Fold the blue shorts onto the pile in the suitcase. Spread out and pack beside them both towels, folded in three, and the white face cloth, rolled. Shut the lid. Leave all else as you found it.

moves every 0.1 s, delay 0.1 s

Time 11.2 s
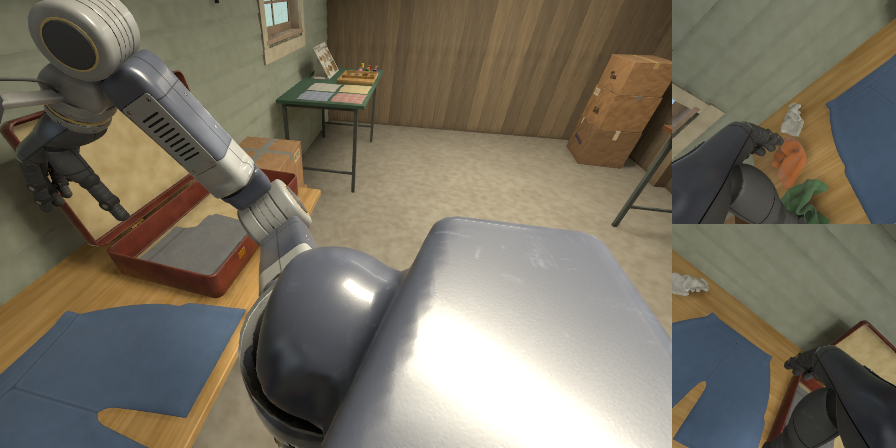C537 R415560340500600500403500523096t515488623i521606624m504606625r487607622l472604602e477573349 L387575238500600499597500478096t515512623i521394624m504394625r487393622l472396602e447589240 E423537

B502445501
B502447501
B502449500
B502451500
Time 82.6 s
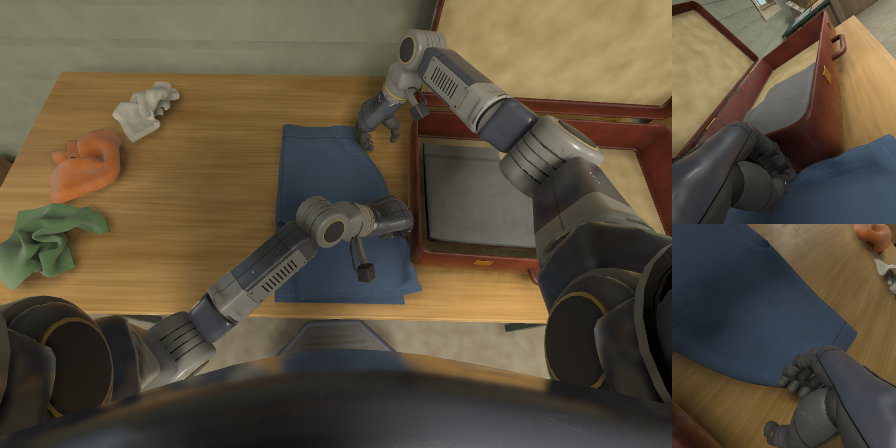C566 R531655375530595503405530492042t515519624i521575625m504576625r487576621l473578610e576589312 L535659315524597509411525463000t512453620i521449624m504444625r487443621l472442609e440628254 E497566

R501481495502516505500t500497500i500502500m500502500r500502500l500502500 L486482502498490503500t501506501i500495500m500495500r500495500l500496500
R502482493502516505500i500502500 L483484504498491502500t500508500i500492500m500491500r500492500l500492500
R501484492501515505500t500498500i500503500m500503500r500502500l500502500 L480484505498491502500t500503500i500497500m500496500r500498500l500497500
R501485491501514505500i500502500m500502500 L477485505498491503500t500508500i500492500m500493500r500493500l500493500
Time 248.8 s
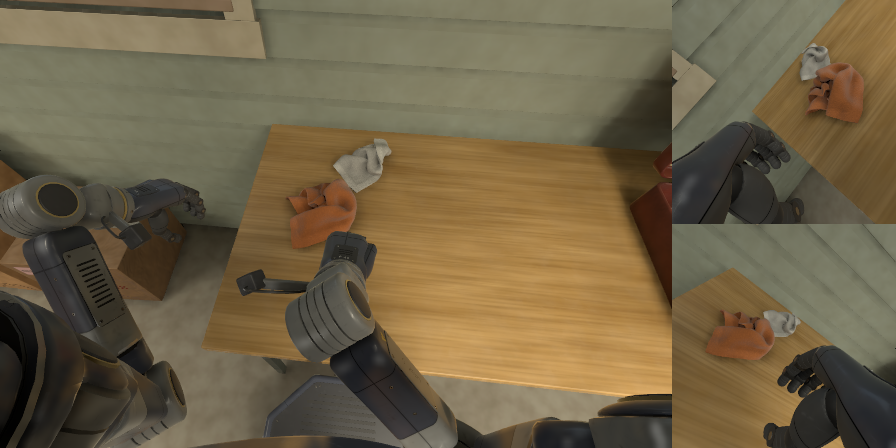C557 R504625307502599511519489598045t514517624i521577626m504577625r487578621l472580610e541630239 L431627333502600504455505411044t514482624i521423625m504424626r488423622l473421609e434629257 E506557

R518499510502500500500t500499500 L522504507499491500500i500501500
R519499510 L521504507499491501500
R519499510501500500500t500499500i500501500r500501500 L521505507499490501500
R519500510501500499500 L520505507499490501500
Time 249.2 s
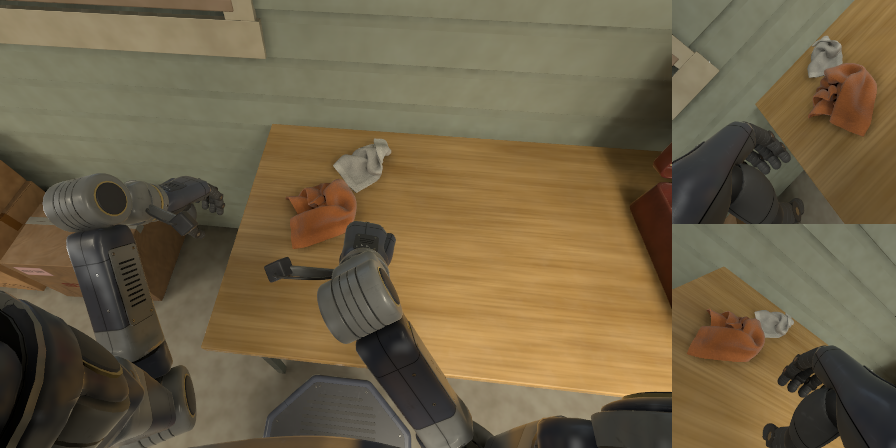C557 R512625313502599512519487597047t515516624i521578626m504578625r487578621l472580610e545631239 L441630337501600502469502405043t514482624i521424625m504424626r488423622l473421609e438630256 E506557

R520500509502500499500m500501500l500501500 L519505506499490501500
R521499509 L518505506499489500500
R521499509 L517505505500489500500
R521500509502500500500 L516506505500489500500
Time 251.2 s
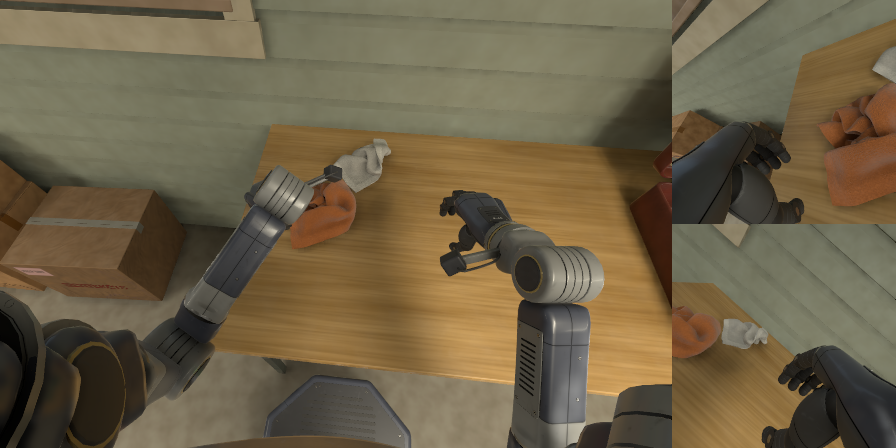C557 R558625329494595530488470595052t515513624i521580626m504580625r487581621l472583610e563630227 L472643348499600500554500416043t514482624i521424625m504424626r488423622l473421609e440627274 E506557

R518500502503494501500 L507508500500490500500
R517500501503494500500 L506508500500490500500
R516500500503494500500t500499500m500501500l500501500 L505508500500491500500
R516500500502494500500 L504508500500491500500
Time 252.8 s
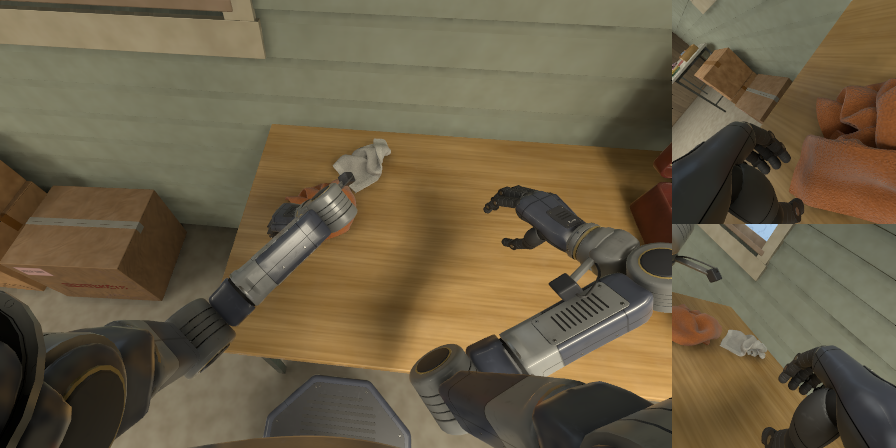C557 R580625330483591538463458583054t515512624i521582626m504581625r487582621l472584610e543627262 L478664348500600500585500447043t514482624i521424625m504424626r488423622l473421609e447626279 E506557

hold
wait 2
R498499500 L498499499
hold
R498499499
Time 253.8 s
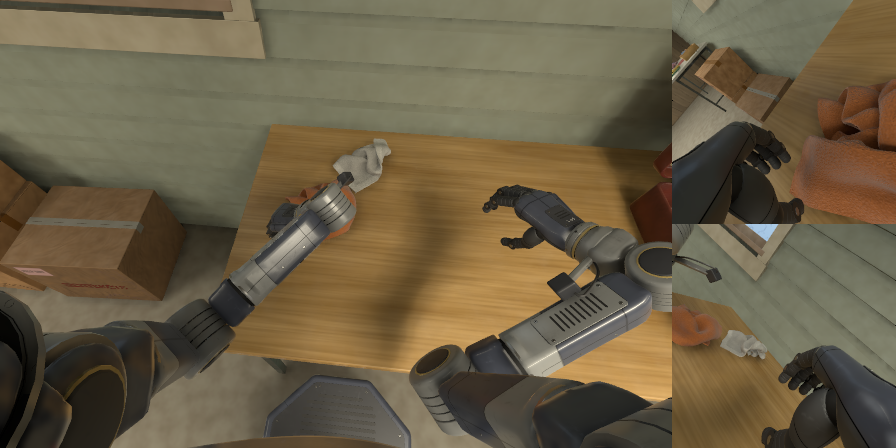C557 R579625330483591538463458583054t515512624i521582626m504581625r487582621l472584610e543627261 L478663349500600500585500447043t514482624i521424625m504424626r488423622l473421609e447626279 E506557

L500507499
L500508500t501501501m500499500r500499500l500499500e498499502
L500508500
L499508500t500501500
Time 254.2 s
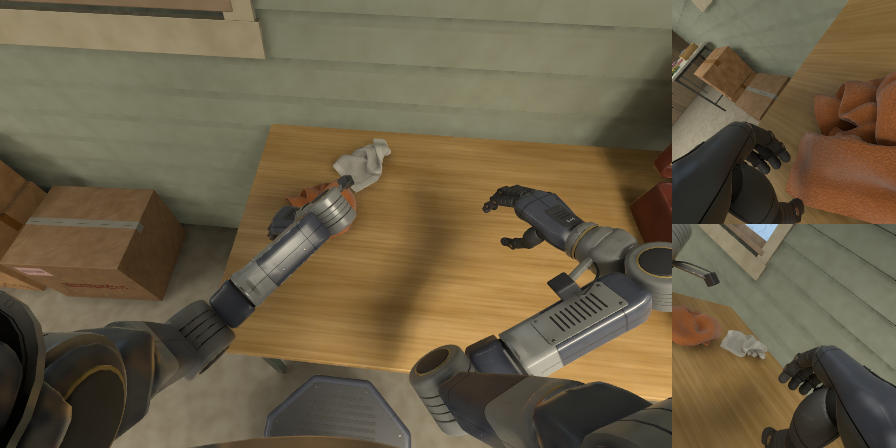C557 R579625330483591538463458583054t515512624i521582626m504581625r487582621l472584610e543627261 L478667349500600500585500447044t515483624i521423625m504424626r488423622l473421609e446626279 E506557

L500507499
L500505499
hold
hold
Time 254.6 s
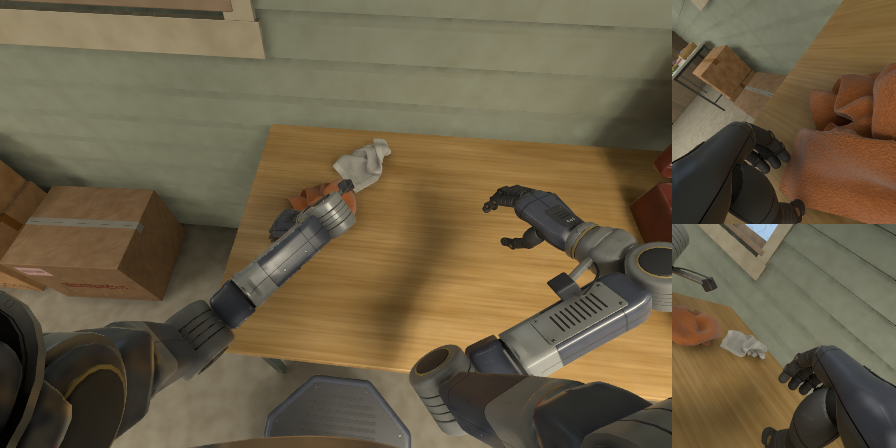C557 R579625330483591538463458583054t515512624i521582626m504581625r487582621l472584610e543627261 L478670349500600500585500447045t515484624i521423625m504423626r488423622l473420609e446626278 E506557

hold
L500501499
L500502499
L499503499
L499503499
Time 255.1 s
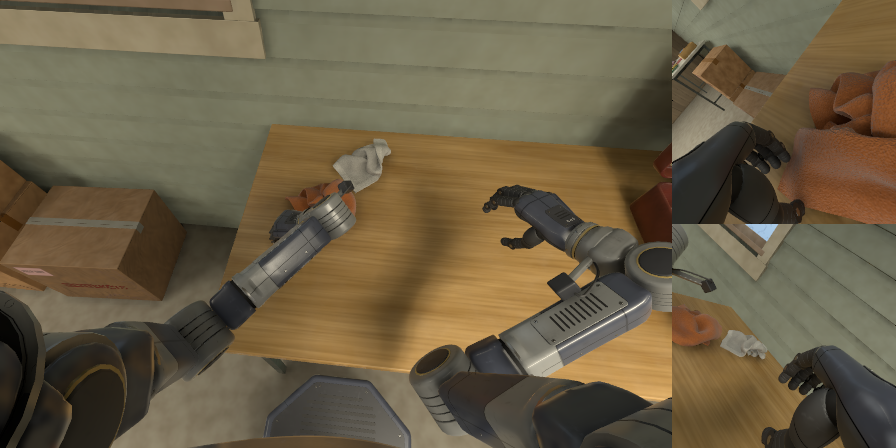C557 R579625330483591538463458583054t515512624i521582626m504581625r487582621l472584610e543627261 L478670349500600500585500447046t515484624i521423625m504423626r488423622l473420609e447626278 E506557

L500502500
L500502500
Li500499500
hold
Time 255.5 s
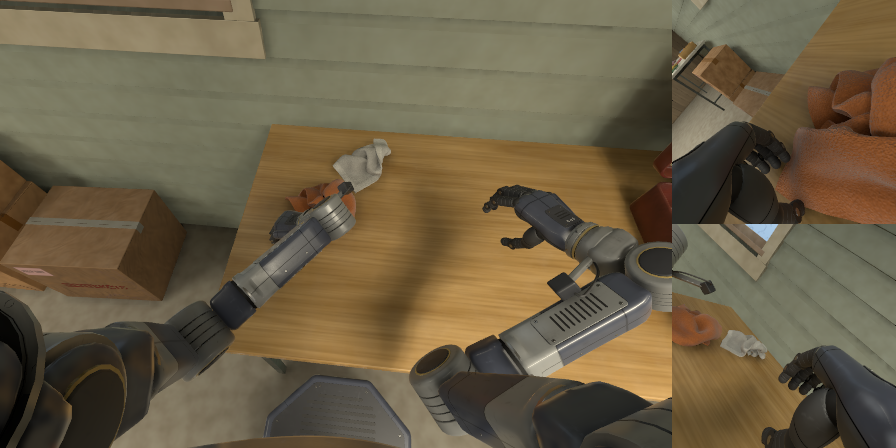C557 R579625331483591538463458583054t515512624i521582626m504581625r487582621l472584610e543627261 L478672349500600500585500447045t514484624i521424625m504423626r488423622l473420609e447626278 E506557

L500501499t501496500i500502500m500501500r500506500l500507500
L500502499t501489499i500506499m500503499
Lt502482497i500509499m500505499r500505500
Lt501484497i500509499m500506499r500503500l499503500
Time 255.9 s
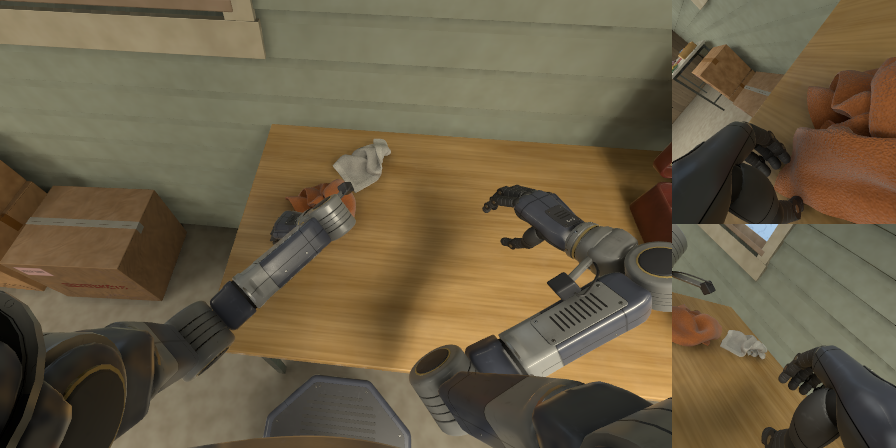C557 R579625331483591538463458583054t515512624i521582626m504581625r487582621l472584610e543627261 L478672349500600500585500447032t516474623i521428625m504426625r488428622l473427609e447626278 E506557

Lt501485497i500509499m500507499r500504500l499503500
Lt500494499r500505500l500505500
Lt500500501i500503500m500504500r500506500l500505500
L499501499t499505502r500505500l500505500
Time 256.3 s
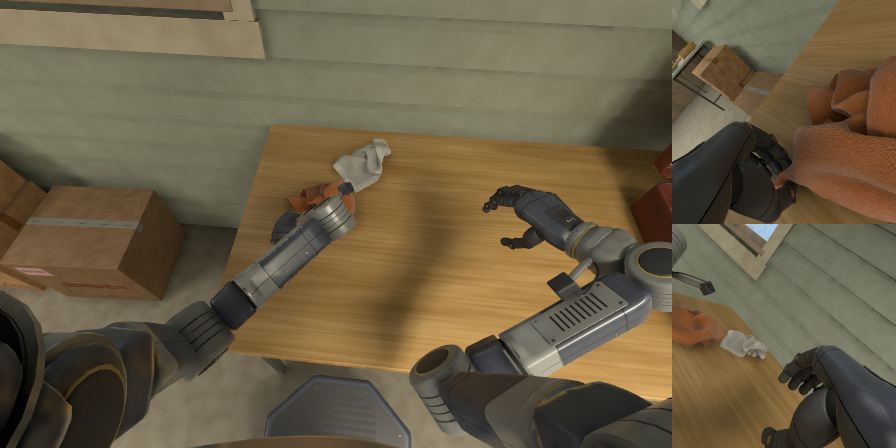C557 R579625331483591538463458583054t515512624i521582626m504581625r487582621l472584610e543627261 L478672349500600500585500447013t516462621i521436624m504432624r488433622l472431609e447626278 E506557

Lt499505502i500500501r500504500l500504500
L500501498t499505501r500503500l500503500
L500501498m500501501l500502500
Lt500503501r500502500l500502500
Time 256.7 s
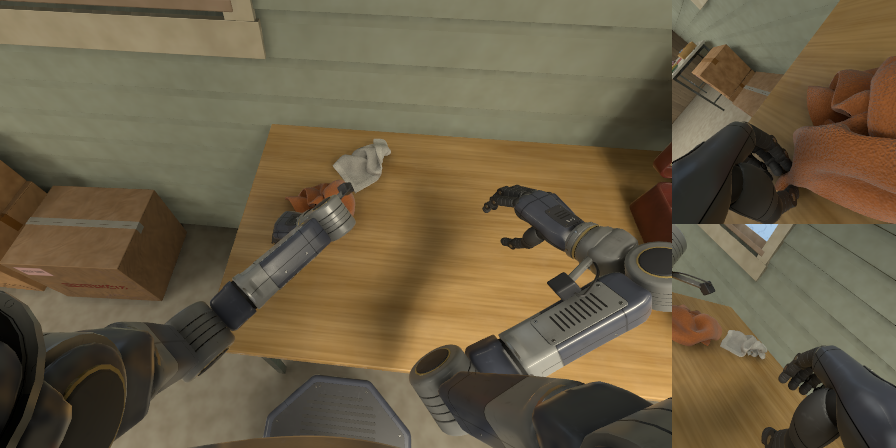C557 R579625331483591538463458583054t515512624i521582626m504581625r487582621l472584610e543627261 L478672349500600500585500447018t515468623i521436625m504434624r488438622l472436609e447626278 E506557

Li500499501r500501500l500501500
Lt500503501i500497501m500498500r500496500l500496500
Lt500506500i500495500m500496500r500492500l500492500
Li500494500r500492500l500492500
Lt500507501i500494501r500495500l500495500
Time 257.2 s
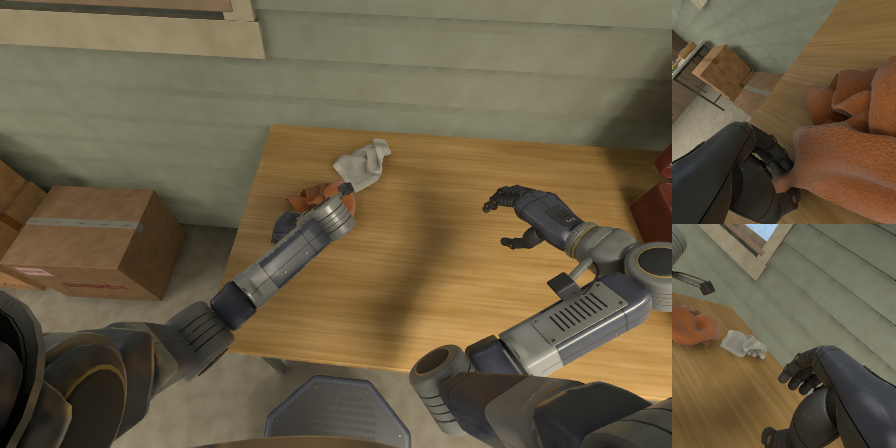C557 R579625331483591538463458583054t515512624i521582626m504581625r487582621l472584610e543627261 L478672349500600500585500447025t515473623i521433625m504432625r488432622l473430609e447626278 E506557

Li500495501
Lt500498500i500499500m500500501r500505500l500505500
Lt501491498i500503499m500502499
Lt501485497i500507499m500504499
Lt501484496i500507499m500504499
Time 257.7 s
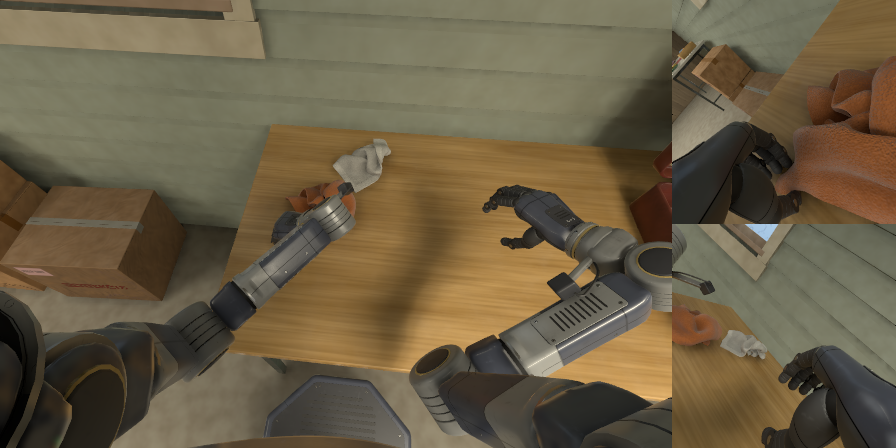C557 R579625331483591538463458583054t515512624i521582626m504581625r487582621l472584610e543627261 L478672349500600500585500447025t515472624i521432625m504431625r488434622l473432609e447626278 E506557

L500502499t502482494i500511498m500506499r500501500l500501500
Lt501485494i500510497m500506498r500503500l500503500
Lt501486494i499511496m500506498l500504500
R500500499 Li499511497m500505499r500503500
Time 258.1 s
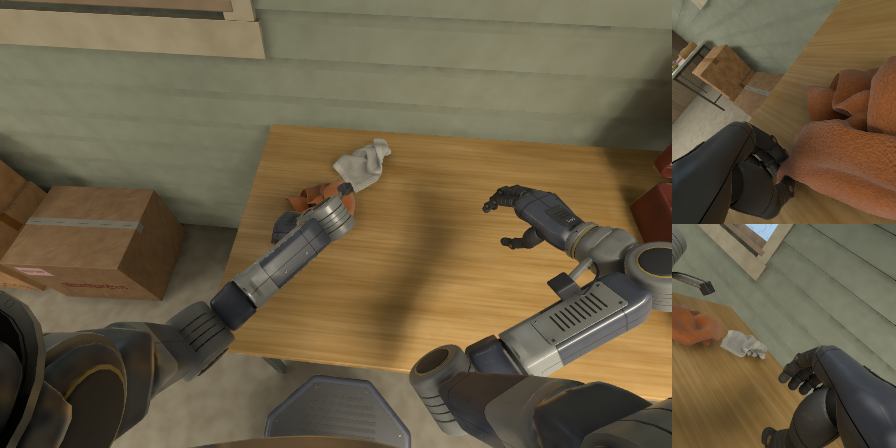C557 R579625331483591538463458583054t515512624i521582626m504581625r487582621l472584610e543627261 L478672349500600500585500447003t517456620i521438624m504438623r488437622l473435609e447626278 E506557

Lt501487494i499512496r500502500l500502500
L500502498t502486494m500505499r500502500l500502500
Li500513496r500502500
Lt502485494i500514496m500505499r500502500l500502500
Lt502485493r500502500
Li499515495m501506498r500502500l500502500
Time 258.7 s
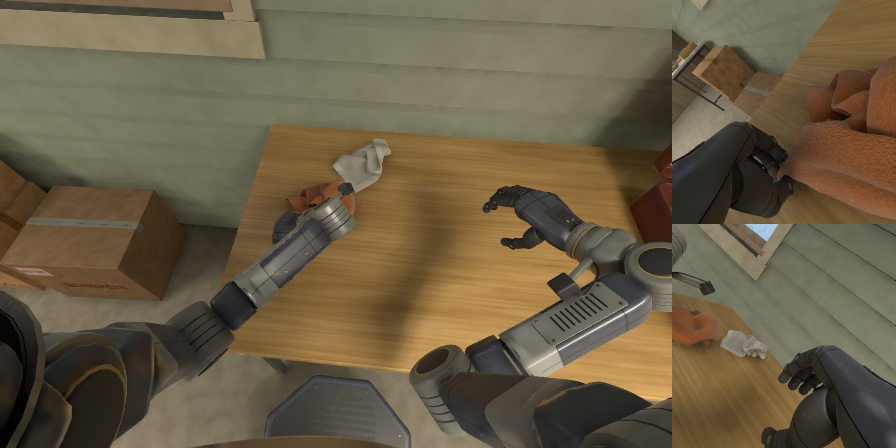C557 R579625331483591538463458583054t515512624i521582626m504581625r487582621l472584610e543627261 L478672349500600501585501447001t517455620i521438625m504440624r488441622l473440609e447626278 E506557

Lt502484492r500502500
hold
L500502498i500515495m500506498l500501500
Lt502483492
Li500516495
Lm500506498r500501500l500501500
hold
Lt502482491i499516494m500507497
Lr500501500
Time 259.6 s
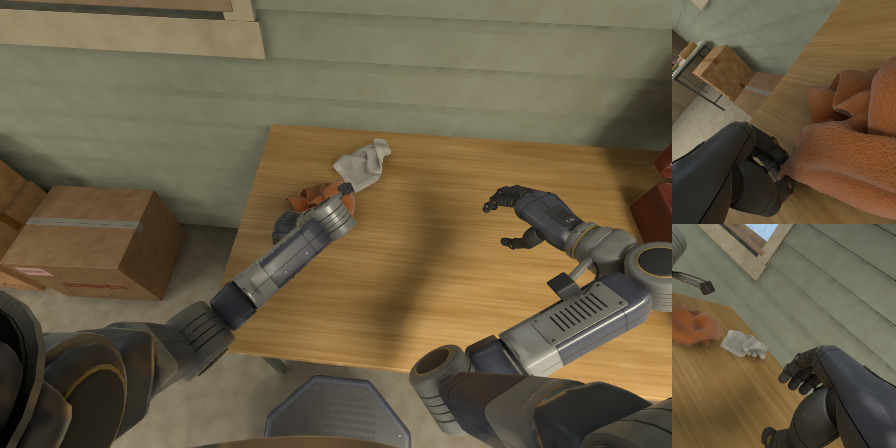C557 R579625331483591538463458583054t515512624i521582626m504581625r487582621l472584610e543627262 L478672349499600500585501447000t517455621i521439625m504441624r488445622l473443609e447626278 E506557

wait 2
L501496499500501500500
L501490499500502500500
L500485499501503501500
L500483499501503501500
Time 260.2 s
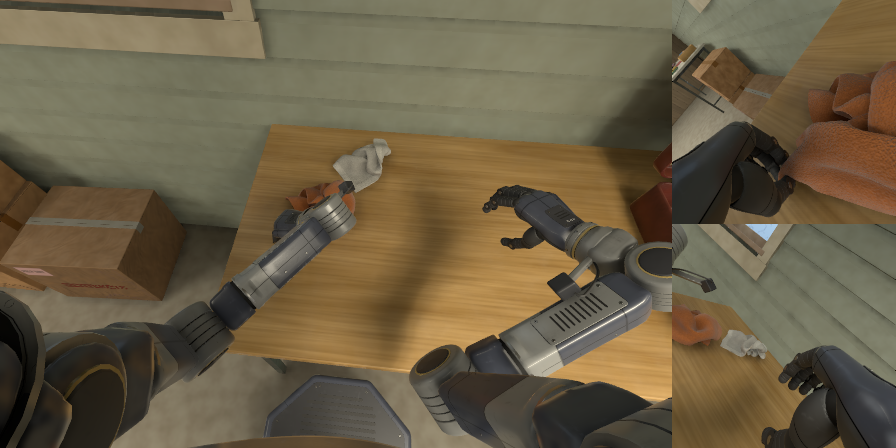C557 R579625330483591538463458583054t515512624i521582626m504581625r487582621l472584610e543627261 L478669349499600501584501446000t517455621i522439625m504442624r488445622l473443609e446626278 E506557

L500481499501503501500
L500479500501503501500
L500479500501503501500
L501478500501503502500
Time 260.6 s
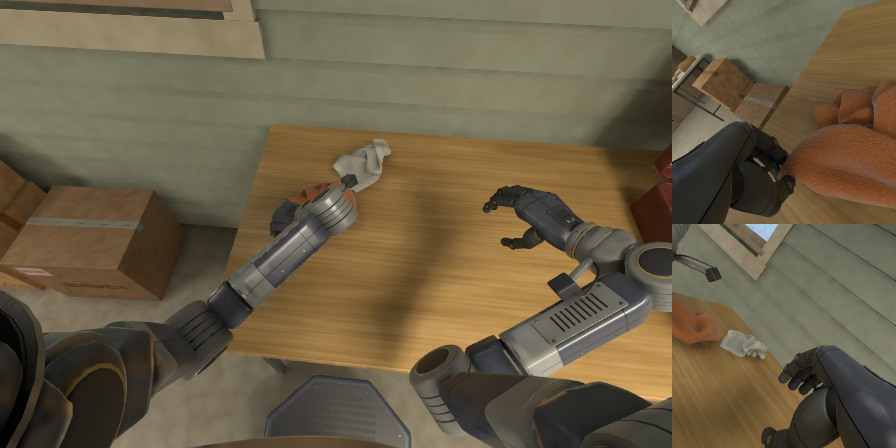C557 R579625330483591538463458583054t515512624i521582626m504581625r487582621l472584610e543627261 L478661349498600502581503442000t517455621i522439625m504442624r488445622l473443609e446626278 E506557

L501476499501503502500
L502475499501504501500
L501474500501504501500
L501473500501504502500
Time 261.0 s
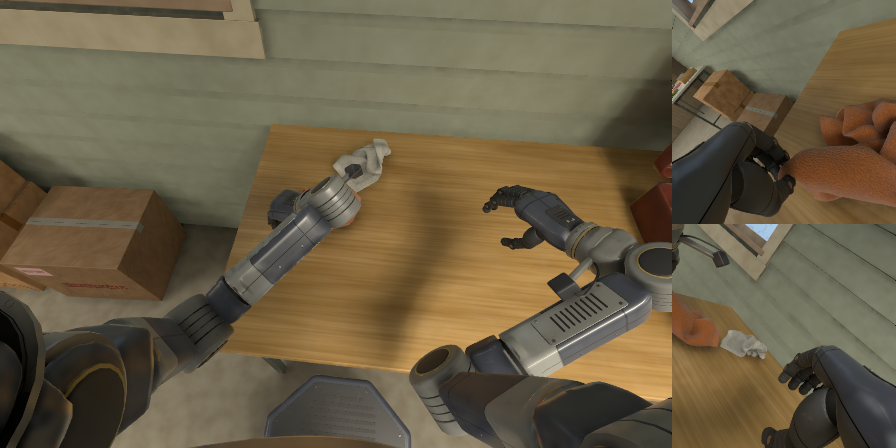C557 R579625330483591538463458583054t515512624i521582626m504581625r487582621l472584610e543627261 L479651349496600504578506438000t517455621i522439625m504442624r488445622l473443609e446625281 E506557

L502472500502506502500e497495511
L502471500503507502500e496495510
L501470499504508503500e497495509
L502470499505509503500
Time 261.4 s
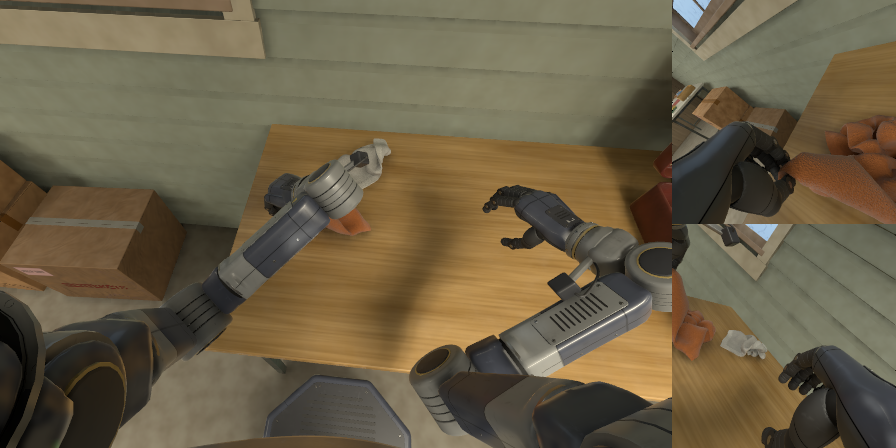C557 R579625330483591538463458583054t515512624i521582626m504581625r487582621l472584610e543627261 L480638350493599508572511431000t517455621i522439625m504442624r488445622l473443609e445623285 E506557

L503470500505509503500
L503469500505510503500
L503468500505510503500
L503469500505510503500
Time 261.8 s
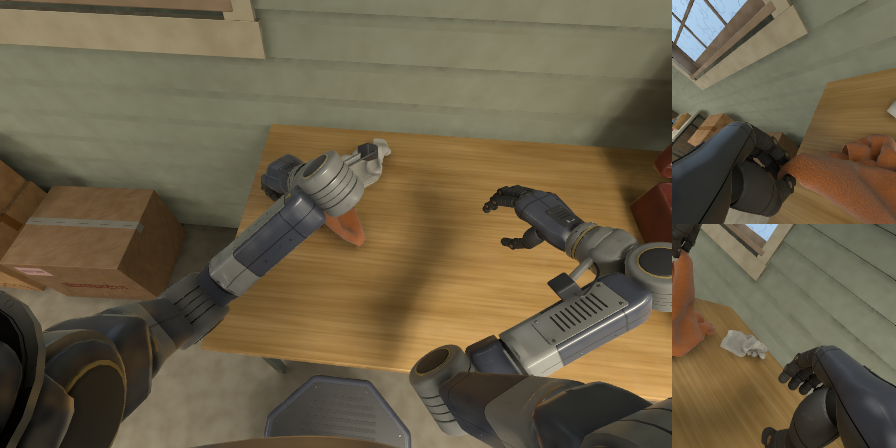C557 R579625330483591538463458583054t515512624i521582626m504581625r487582621l472584610e543627261 L481623350490598518559520422000t518455621i522439625m504442624r488445622l473443609e444620289 E506557

L503468500505510503500l500501500
L503467500505510503500
L504467500505511503500
L504467500506511503500
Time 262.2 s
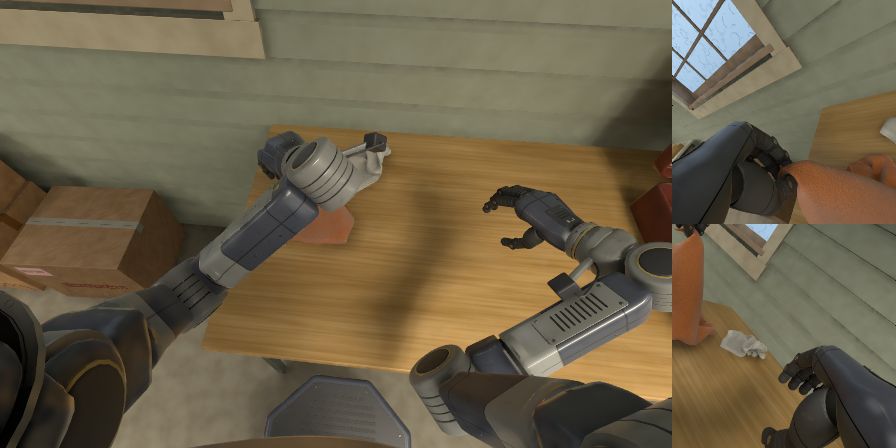C557 R579625330483591538463458583054t515512624i521582626m504581625r487582621l472584610e543627261 L483610351489596526546528416000t518455621i522439625m504442624r488445622l473443609e444618293 E506557

L504467500506510503500
L504467500505510503500
L505467500505511503500
L505467500506511503500i499517494
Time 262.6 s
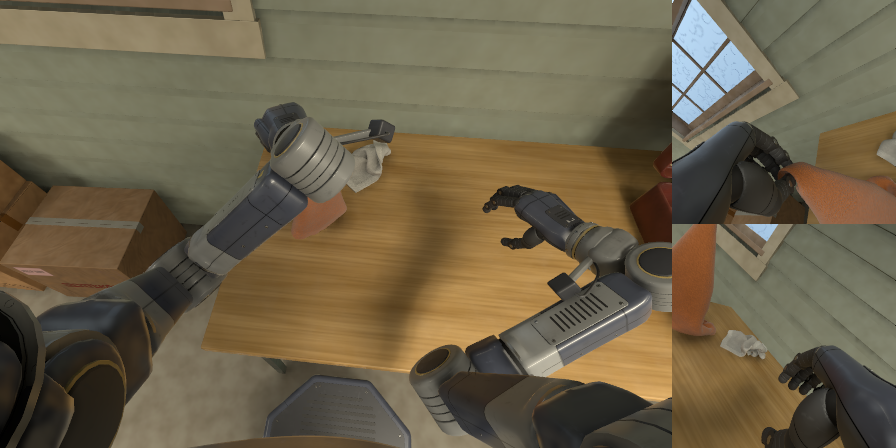C557 R579625330483591538463458583054t515512624i521582626m504581625r487582621l472584610e543627261 L485596352489593535531537412000t518455621i521439625m504442624r488445622l473444609e444613300 E506557

L504467500506510502500t500482492
L504467500506509501500
L505468500507509500500
L505468500507509500500t500482491m501507497r500501500
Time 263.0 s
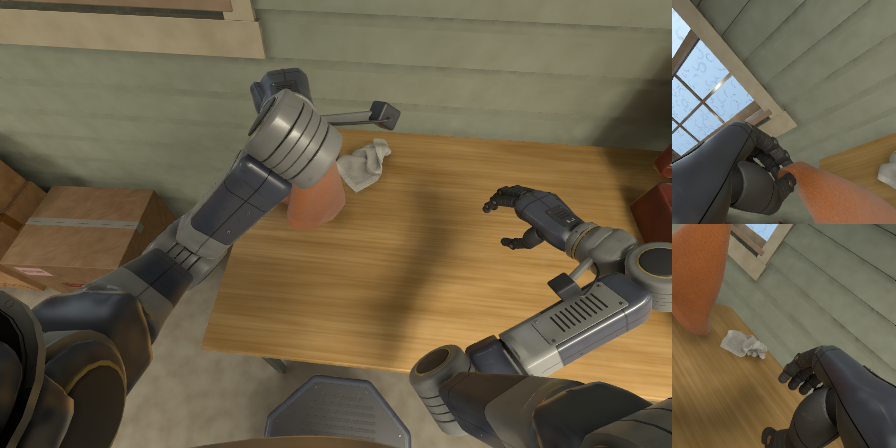C557 R579625330483591538463458583054t515512624i521582626m504581625r487582621l472584610e543627261 L487581353493589545517545413000t518454621i522438626m504442624r488445622l473444609e444607306 E506557

L505469500506509500500i498518493l500501500
L506470500506509499500t500482491
L506471500506509499500e498485511
L505471500506508500500
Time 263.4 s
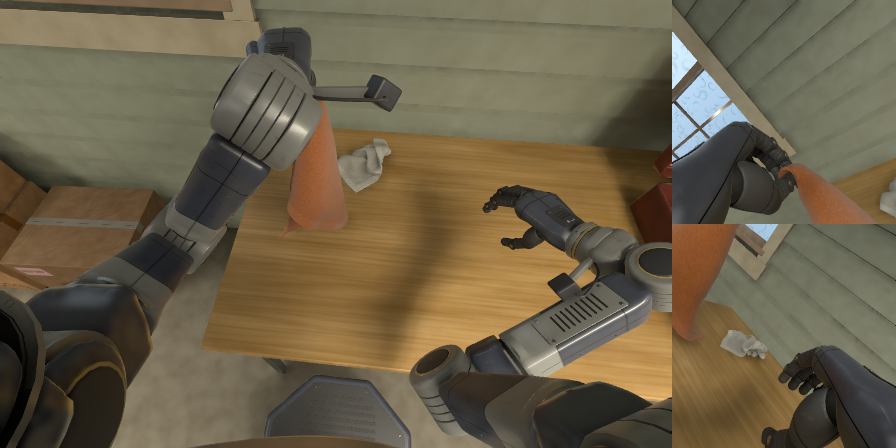C557 R579625330483591538463458583054t515512624i521582626m504581625r487582621l472584610e543627261 L490568354500585553505553415000t518454621i520438626m504442624r488446622l473444609e445601311 E506557

L505471500506508500500
L506473500506508500500
L505474500505507499500
L505475500505507499500
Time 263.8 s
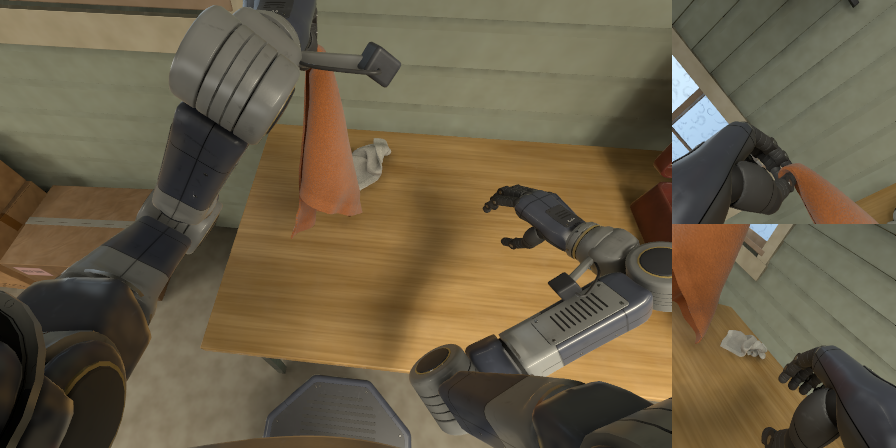C557 R579624330483591538463458583054t515512624i521582626m504581625r487582621l472584610e543627261 L493554355508579560494561421000t518454621i520438626m504443624r488446622l473444609e445593316 E506557

L506477500505507500500
L505478500504506500500
L505479500504506500500
L505481499504506500500
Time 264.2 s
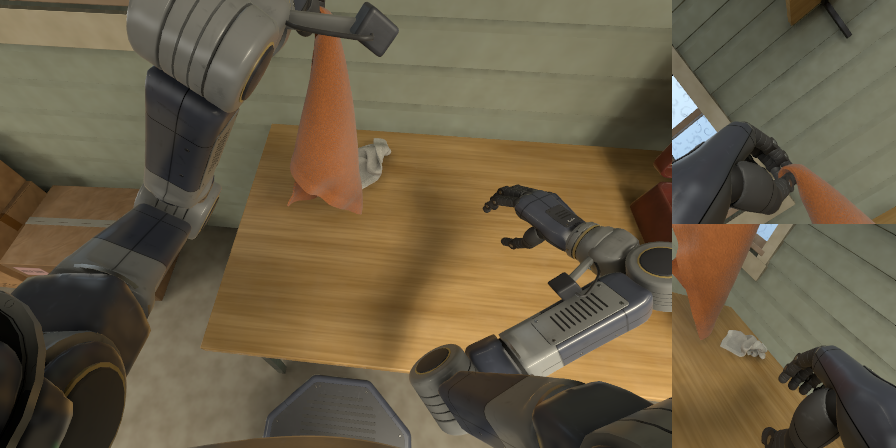C557 R579625330483591538463458583054t515512624i521582626m504581625r487582621l472584610e543627261 L495545355513576564488565425000t518454621i520438626m504443624r488446622l473444609e446589318 E506557

L504482499504505499500
L503483500504504499500e497492503
L503484500504504500500
L503487499503504500500
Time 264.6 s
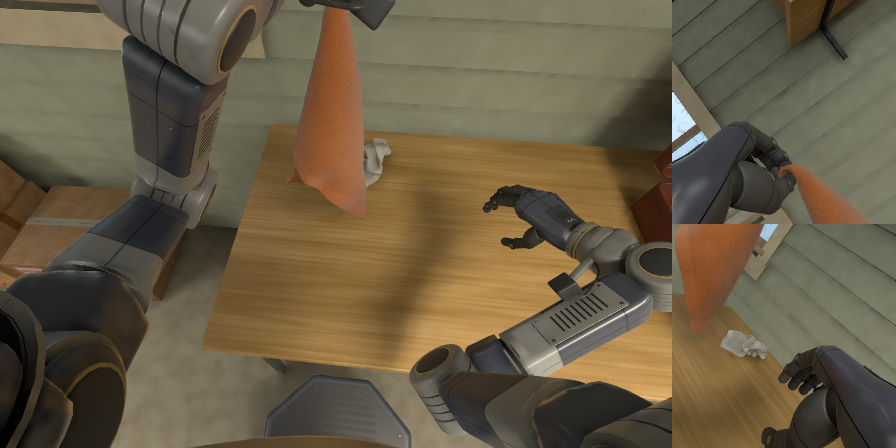C557 R579625330483591538463458583054t515512624i521582626m504581625r487582621l472584610e543627261 L498538356518572567483569430000t518454621i520438626m504443624r488446622l473444609e446585320 E506557

L502492499
L500497499
hold
hold
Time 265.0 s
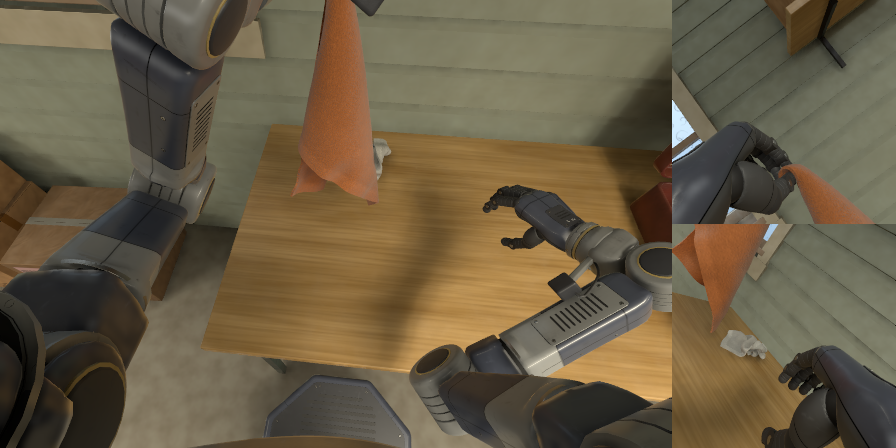C557 R579625330483591538463458583054t515512624i521582626m504581625r487582621l472584610e543627261 L499535356520571568481570432000t518454621i520438626m504443624r488446622l473444609e446583321 E506557

hold
hold
hold
hold
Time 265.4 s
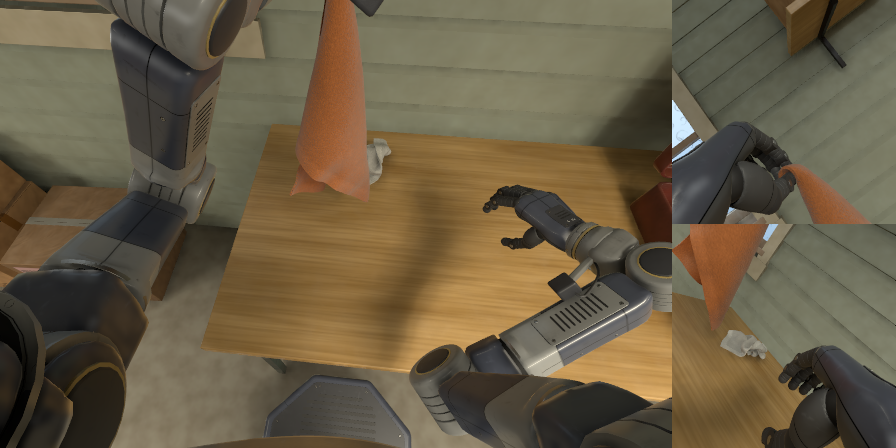C557 R579625330483591538463458583054t515512624i521582626m504581625r487582621l472584610e543627261 L498535356520571568481570432000t518454621i520438626m504443624r488446622l473444609e446583321 E506557

E496488
E488465
E480442
E478434
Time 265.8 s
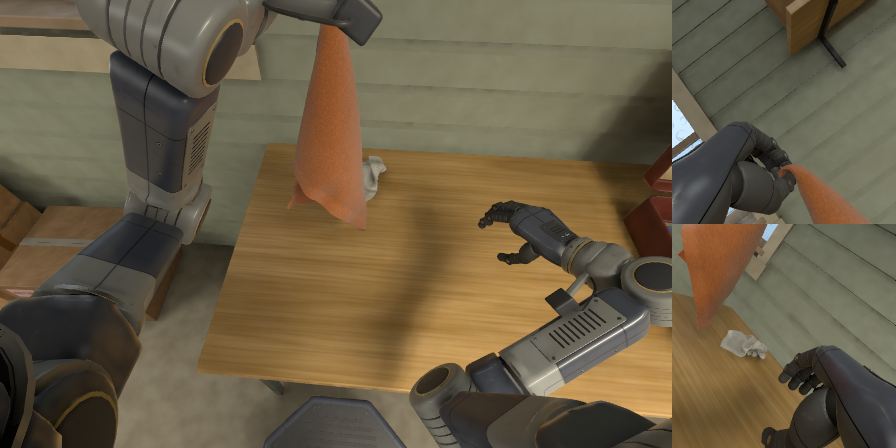C553 R577626331482591538460458582054t515512624i521582626m504581625r487582621l472584610e542629261 L495537355518571568483570431000t518454621i520438626m504443624r488446622l473444609e443584318 E504553

E483448
hold
hold
hold
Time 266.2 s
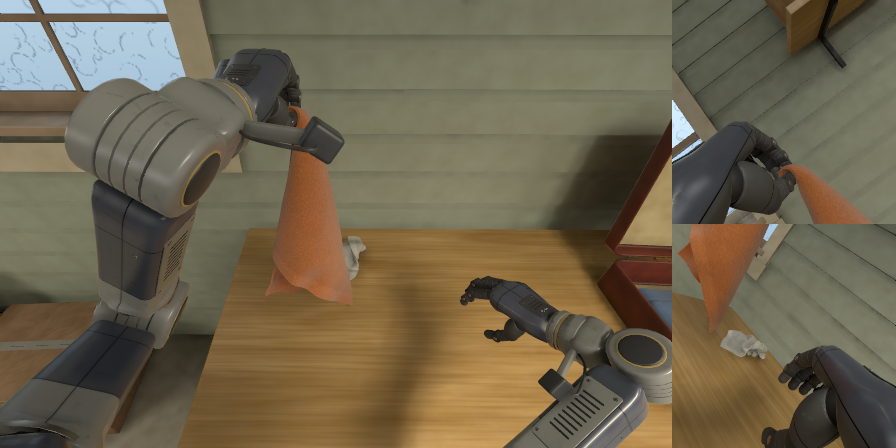C540 R569630334479591536455458579054t515512624i521582626m504581625r487582621l472584610e540633261 L486541351513571569488570430000t518454621i520438626m504443624r488446622l473444609e437589311 E500540

hold
hold
hold
hold
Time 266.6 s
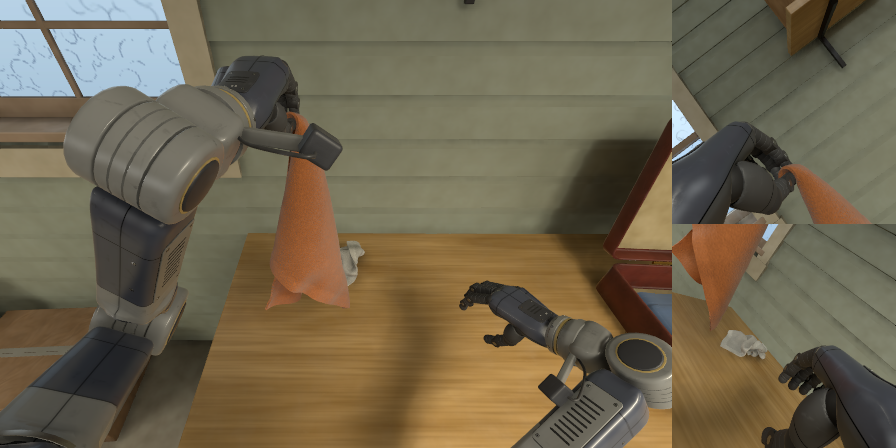C540 R569630334479591536454458579054t515512624i521582626m504581625r487582621l472584610e540633261 L486541351513571569488570430000t518454621i520438626m504443624r488446622l473444609e437589310 E500540

hold
hold
hold
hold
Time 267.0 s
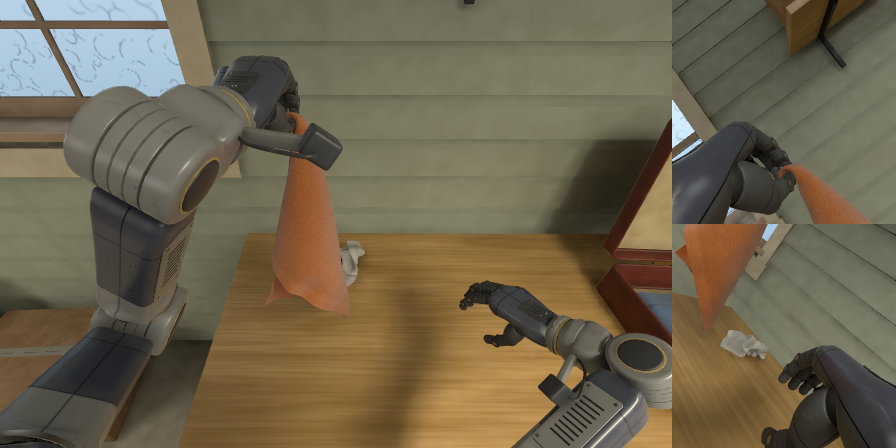C540 R569630334479591536454458579054t515512624i521582626m504581625r487582621l472584610e540633261 L486541351513571569488570430000t518454621i520438626m504443624r488446622l473444609e437589310 E500540

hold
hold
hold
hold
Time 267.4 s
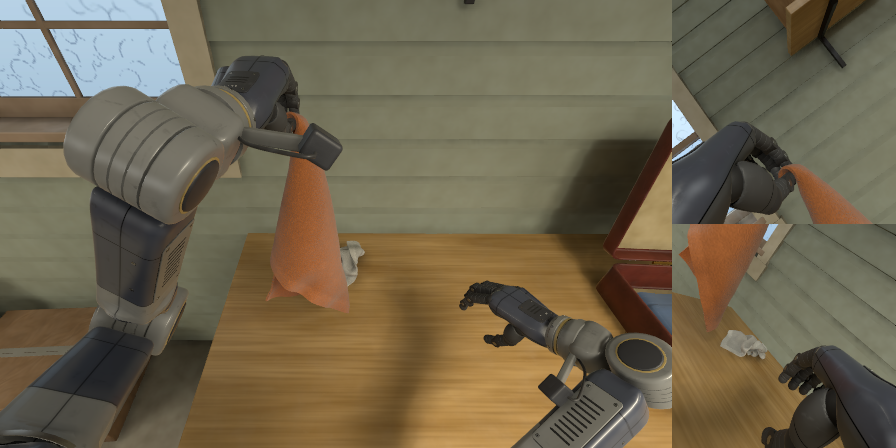C540 R569630334479591536454458579054t515512624i521582626m504581625r487582621l472584610e540633261 L486541351513571569488570430000t518454621i520438626m504443624r488446622l473444609e437589310 E500540

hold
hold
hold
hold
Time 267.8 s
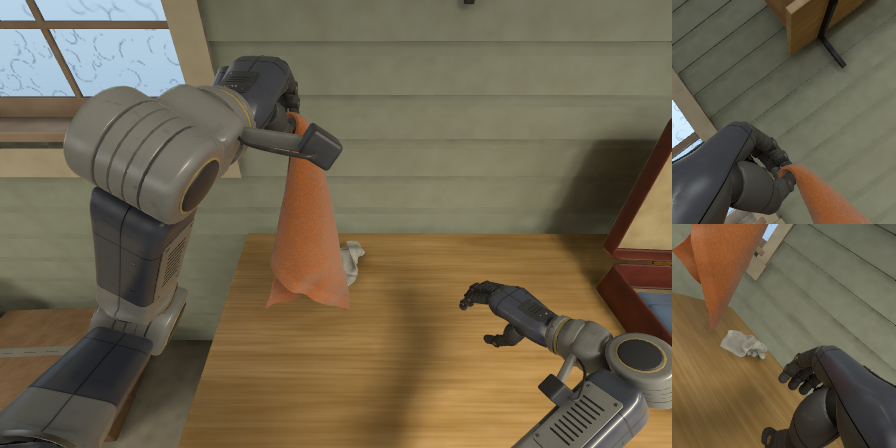C540 R569630334479591536454458579054t515512624i521582626m504581625r487582621l472584610e540633261 L486541351513571569488570430000t518454621i520438626m504443624r488446622l473444609e437589310 E500540

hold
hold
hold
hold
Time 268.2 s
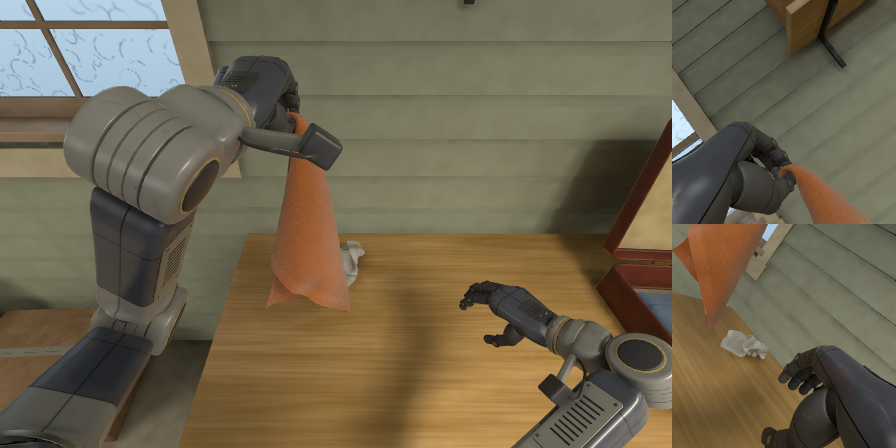C540 R569630334479591536454458579054t515512624i521582626m504581625r487582621l472584610e540633261 L486541351513571569488570430000t518454621i520438626m504443624r488446622l473444609e437589310 E500540

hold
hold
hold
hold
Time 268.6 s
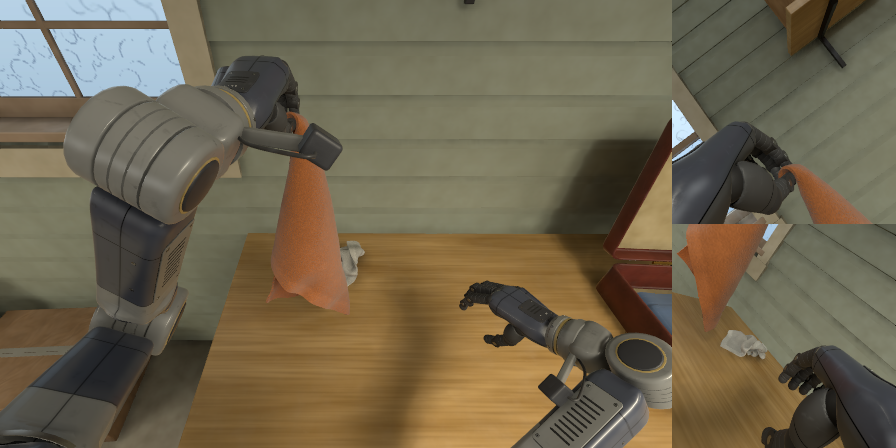C540 R569630334479591536454458579054t515512624i521582626m504581625r487582621l472584610e540633261 L486541351513571569488570430000t518454621i520438626m504443624r488446622l473444609e437589310 E500540

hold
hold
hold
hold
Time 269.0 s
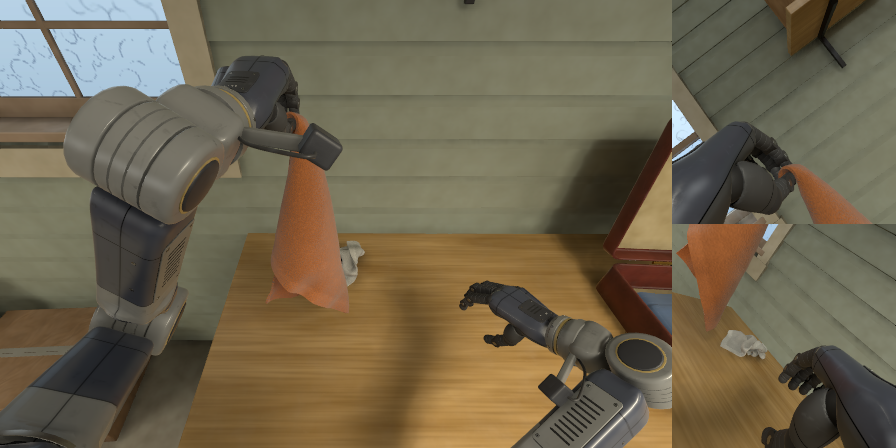C540 R569630334479591536454458579054t515512624i521582626m504581625r487582621l472584610e540633261 L486541351513571569488570430000t518454621i520438626m504443624r488446622l473444609e437589310 E500540

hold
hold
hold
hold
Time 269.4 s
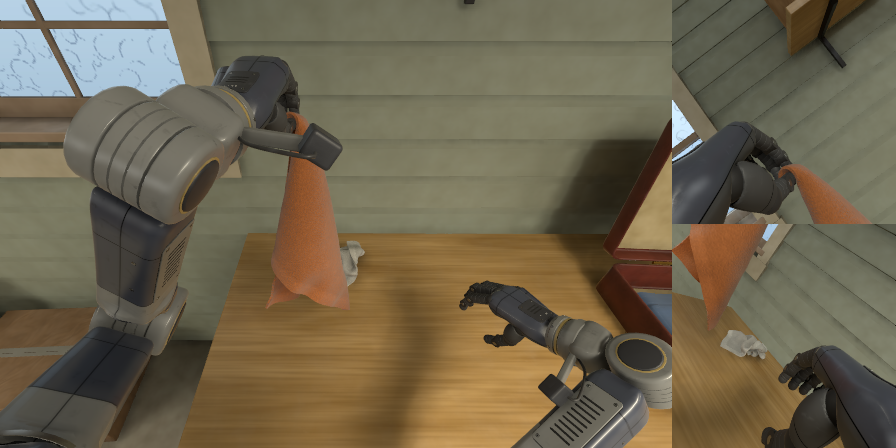C540 R569630334479591536454458579054t515512624i521582626m504581625r487582621l472584610e540633261 L486541351513571569488570430000t518454621i520438626m504443624r488446622l473444609e437589310 E500540

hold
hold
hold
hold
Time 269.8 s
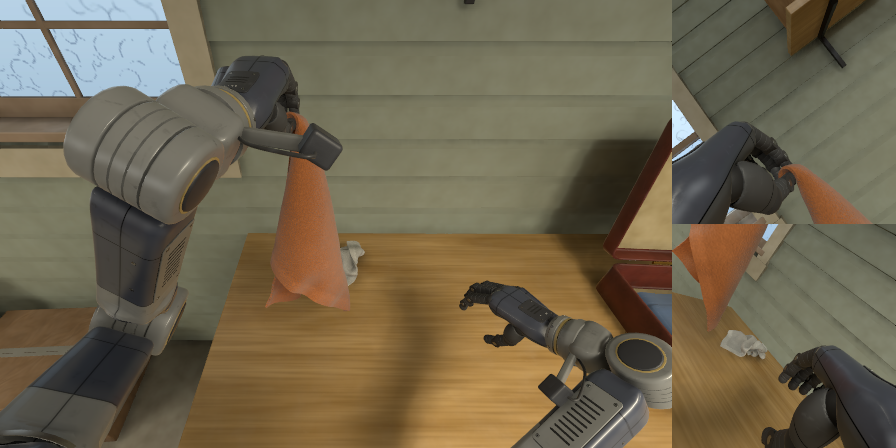C540 R569630334479591536454458579054t515512624i521582626m504581625r487582621l472584610e540633261 L486541351513571569488570430000t518454621i520438626m504443624r488446622l473444609e437589310 E500540

R500499499501499501500 L500499498500502500500
R499498499501498501500 L501499499500505500500
R499497499501497501500 L501499499500507500500
R499497499501497501500 L501500499500507500500
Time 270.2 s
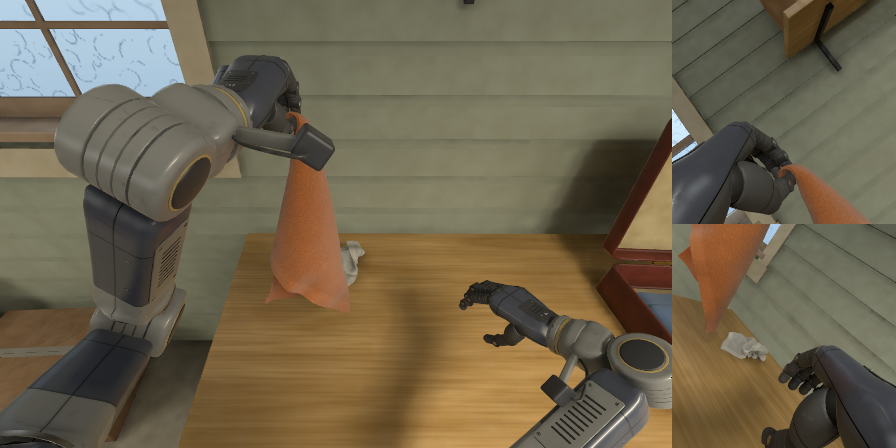C540 R569630334477590537453457577054t515512624i521582626m504581625r487582621l472584610e540633262 L487541351516571568484570431000t519454621i520438626m504443624r488446622l473444609e437589310 E500540

R499497500501496502500 L501499499501507500500
R500497500501496502500 L502499499501508500500
R500496499501496501500 L502499499500509500500
R499496499501496501500 L502499499500510499500
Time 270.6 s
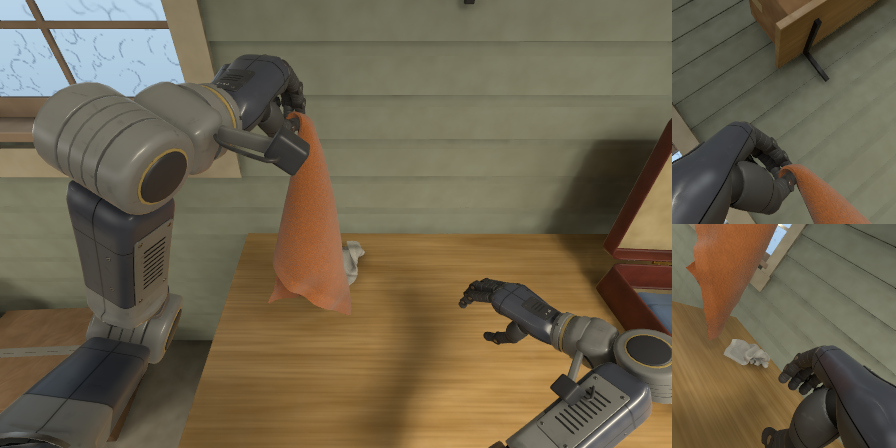C540 R569629334473589537450455574054t515512624i521582626m504581625r487582621l472584610e541631266 L488541351524571566476571433000t519454621i520438626m504443624r488446622l473444609e435592309 E500540

R499496499502495502500e506499505 L502499498500511499500
R500496499502495502500e508499504 L502499498500511500500
R500496499501495502500e507499505 L502499499501511500500
R499496500501495503500e507499506 L502499499501512500500
